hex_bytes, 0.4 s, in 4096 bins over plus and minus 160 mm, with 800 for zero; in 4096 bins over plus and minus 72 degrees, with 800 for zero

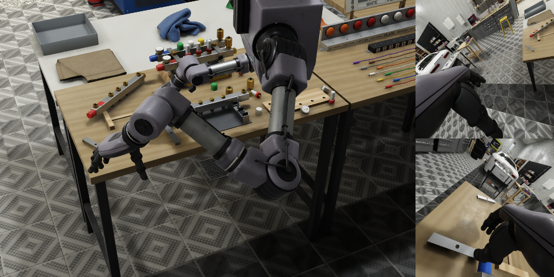R -177 1249 1768, -3 100 0, -97 -3 -26, 43, tips 15 18 125, 23 76 125, 5 75 125, -11 40 66, -27 38 59. L -213 877 1011, 0 100 0, 90 0 -44, 96, tips 15 12 123, 26 -105 124, 5 -106 125, -16 -106 122, -40 -102 103. Base. Camera 1335, 0 61 79, 100 1 0

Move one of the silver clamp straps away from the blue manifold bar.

95D77A9A57FA8026E38CF800800800800800800800800800800800800800800800800800800800800800000800800800800800800800800800800800800800800800800800800
